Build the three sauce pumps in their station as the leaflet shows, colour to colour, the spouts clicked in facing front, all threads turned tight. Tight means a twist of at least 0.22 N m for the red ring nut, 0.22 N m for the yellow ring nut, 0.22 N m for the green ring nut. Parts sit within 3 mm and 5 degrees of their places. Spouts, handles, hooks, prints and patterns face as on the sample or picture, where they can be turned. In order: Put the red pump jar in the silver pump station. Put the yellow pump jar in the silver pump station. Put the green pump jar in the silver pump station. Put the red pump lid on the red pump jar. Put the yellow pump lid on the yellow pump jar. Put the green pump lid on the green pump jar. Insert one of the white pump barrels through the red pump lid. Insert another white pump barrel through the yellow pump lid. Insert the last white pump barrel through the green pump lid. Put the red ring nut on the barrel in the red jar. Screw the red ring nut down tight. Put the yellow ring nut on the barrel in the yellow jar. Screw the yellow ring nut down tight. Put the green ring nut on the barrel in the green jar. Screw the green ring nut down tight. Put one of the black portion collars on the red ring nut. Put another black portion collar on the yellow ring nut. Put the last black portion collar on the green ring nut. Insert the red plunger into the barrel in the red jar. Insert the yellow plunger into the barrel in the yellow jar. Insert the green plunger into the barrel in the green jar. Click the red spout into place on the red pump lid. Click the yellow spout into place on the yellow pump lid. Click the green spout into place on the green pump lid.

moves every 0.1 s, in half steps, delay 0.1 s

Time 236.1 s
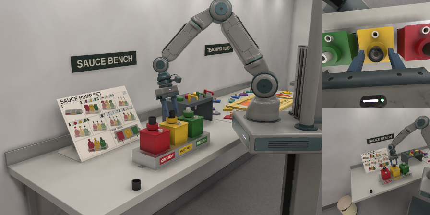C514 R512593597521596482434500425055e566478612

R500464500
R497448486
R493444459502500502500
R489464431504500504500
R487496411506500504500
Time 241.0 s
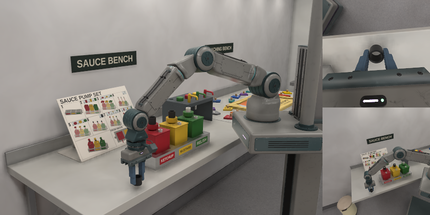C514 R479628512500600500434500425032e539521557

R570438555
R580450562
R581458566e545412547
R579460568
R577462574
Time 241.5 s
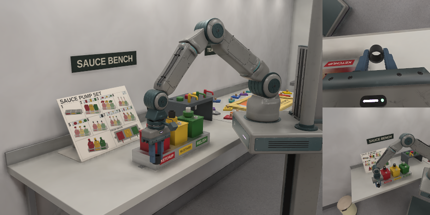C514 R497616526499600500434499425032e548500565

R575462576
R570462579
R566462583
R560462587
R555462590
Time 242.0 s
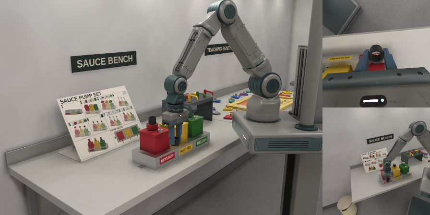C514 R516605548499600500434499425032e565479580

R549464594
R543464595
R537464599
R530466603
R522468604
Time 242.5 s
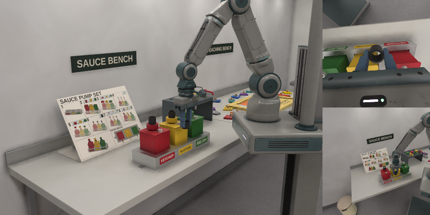C514 R526597571500600500434499425032e578471591

R516468605
R514468605
R514468605
R512468607
R510470605
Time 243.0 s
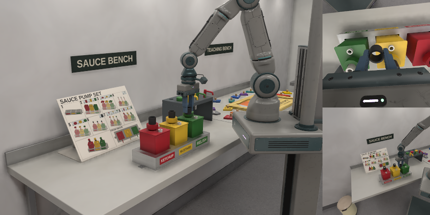C514 R531587601500600499434499425032e593465601

R511478597
R510486585
R507498563
R503506540
R501508520
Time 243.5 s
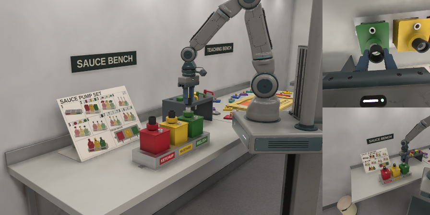C514 R533584620500600500434499425032e595465604

hold
hold
hold
R500510498
R500518498
R500522500
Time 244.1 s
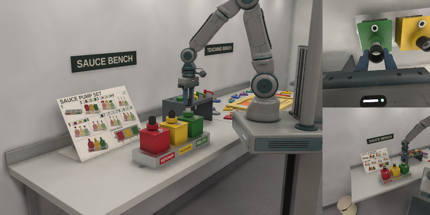C514 R533586621500600500434500425032e594465605

R500520500
R500520500
R500518500
R500518500
R500518500
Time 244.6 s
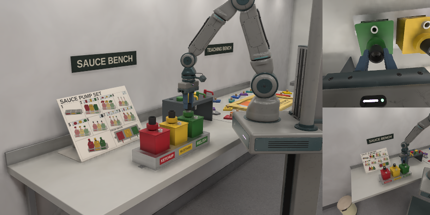C514 R533592621500600500434500425032e589467606

R500512500
hold
hold
R500500500500500500523
hold
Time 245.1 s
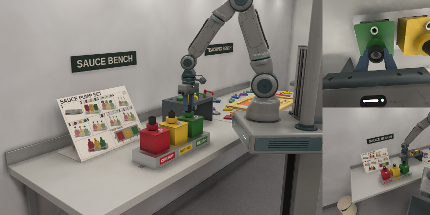C514 R533594621500600500434500425037e588467607

hold
hold
R500488500
R500466500
R503442516500502500505
R505428540500504500500
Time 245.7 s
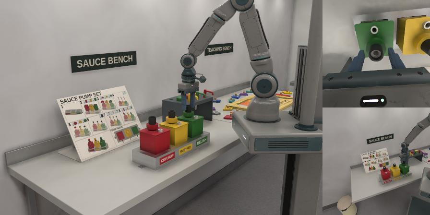C514 R533591621500600500434500425055e590466606

R507436571500508500500
R507458595500512500500
R508480609500514500500
R509494615500512500500
R511500615500512500500
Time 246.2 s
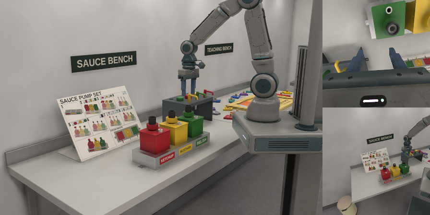C514 R534577643499600500427499431060e595465609

R512500613500514498500e474512548
R512500613502514498500
R509500615502514500500
R509500615500512500500
R509498615500512500500
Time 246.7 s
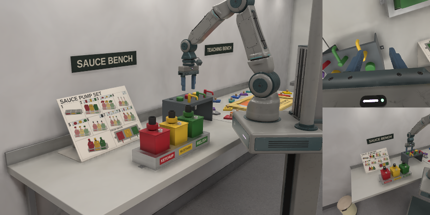C514 R537577670500600500421500439060e590468620

R511500615502514500500
R512506613502514500500
R510516603500512500500
R507532589500510500500
R505540565
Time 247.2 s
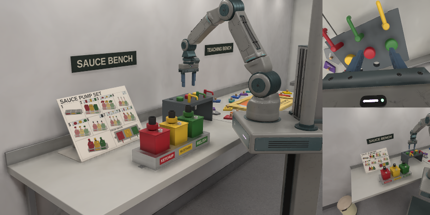C514 R540579701500600499414500450060e581479638

R501542534502504500500
R501530512
R500516502
hold
hold
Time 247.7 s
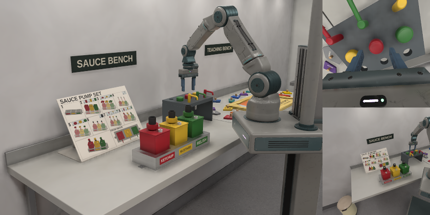C514 R540587708500600500412500452060e579482643

hold
R500512500
R500526500
R500538500
R500540500
R502536500
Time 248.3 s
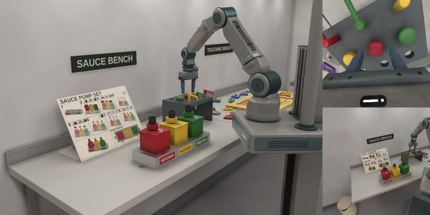C514 R540592708500600500412500452060e578484645

R500528500
R500516500
hold
hold
R500498500500500500460
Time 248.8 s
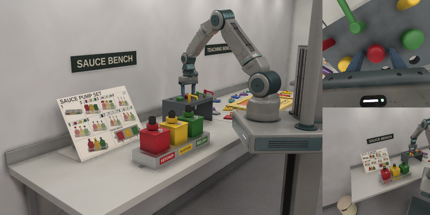C514 R540598708500600500412500452060e576486647

R500500500500500500460
R500500500500500500460
R500500500500500500490
R500496500500500500490
R500482500500500500490
R500464500
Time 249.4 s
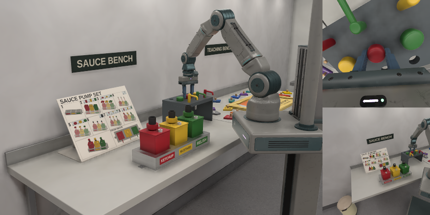C514 R540598708500600500412500452040e576486647

R500438500
R500420498
R500406498
R498406496
R488410477500498500500
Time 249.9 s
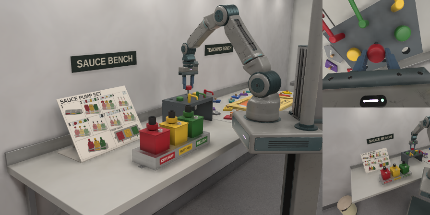C514 R540581708500600500412500452040e580481641

R474420452500496500500
R457442425500494500500
R449466410500492500500
R445486402498490500500
R445492400498490500500
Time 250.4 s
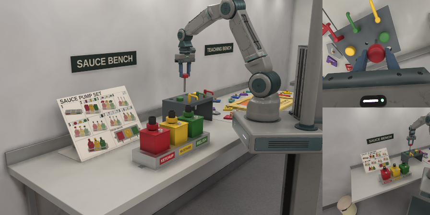C514 R531563692500600501415500448040e584473627

R447496398500492500500
R447496398500492500500
R449496398500492500500
R452496396498492500500
R456496394498492500500
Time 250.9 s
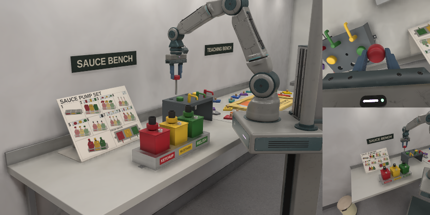C514 R518562665500600501419500441040e584470616

R458496395500490500500
R460496395500490502500
R462496393500492502500
R468496391500492500500
R470496389500492500500
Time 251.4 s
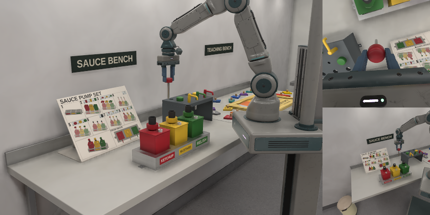C514 R507561637499600501424500435040e584468608

R472496390498492500500
R474496390498492500500
R476496388500492500500
R478496388500492500500e489504481
R478496388500492500500
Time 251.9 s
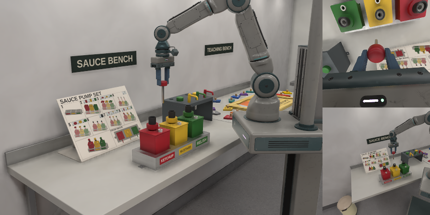C514 R501560608500600501429500430040e582469602

R478498392498492500500
R480502398498492500500
R484506413500494500500
R489512437
R493518459500498502500
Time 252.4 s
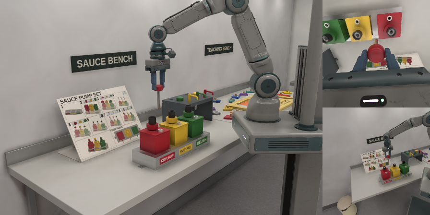C514 R496561583500600501433501425040e577471596

R497514482
hold
R500498500
hold
R498500498
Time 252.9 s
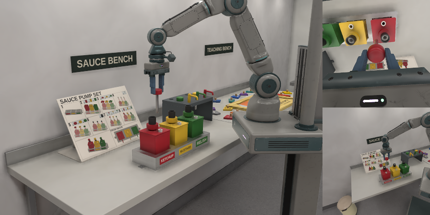C514 R495563579499600500434500425040e576471596

R491500489
R480502478
R474506472498500498500
R474510472
R483518483
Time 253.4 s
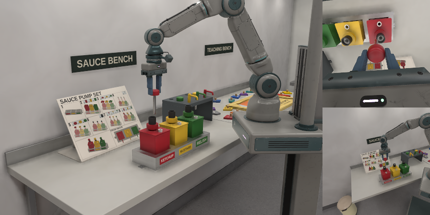C514 R491564574500600500434500425040e571474594

R494524494
R500522500
R500514502
R500510500
R500508500
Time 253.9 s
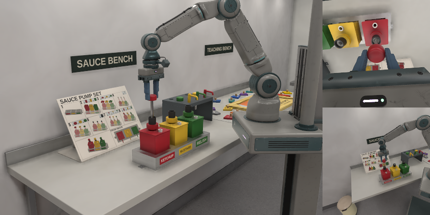C514 R490569573500600499434500425040e568475594

R500506500
hold
hold
R500516500
R500532500
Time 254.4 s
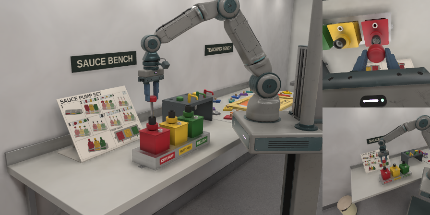C514 R490570573500600500434500425040e568476593

R500544500
R500548500
R500550500
R500548500
R500544500
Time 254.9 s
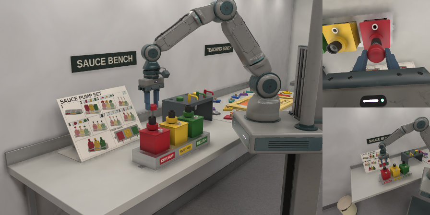C514 R490580573500600500434500425040e565478593

R500540500
R500534500
R500528500
R500520500
hold
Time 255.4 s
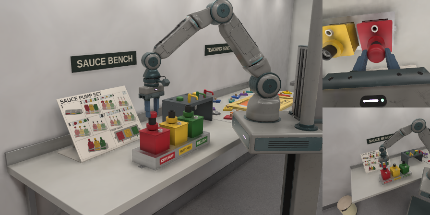C514 R490587573500600500434500425040e561480593

hold
R500506500
R500502500500500500520
R500500500
hold
hold
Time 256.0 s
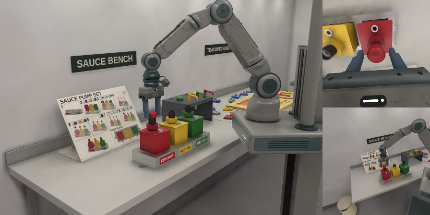C514 R490587573500600500434500425060e561480592

R500496500
R500476500
R502454504
R510436523
R521434548
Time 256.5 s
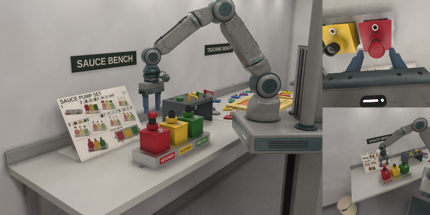C514 R490581573500600500434500425060e563479593

R533452575
R541478591
R543496599
R543504599
R543508599
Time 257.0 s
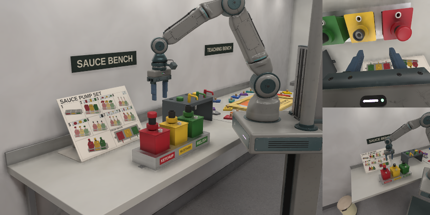C514 R500573597500600499434500425060e577471601

R543508599
R543508599
R543508599
R543508599
R543508599
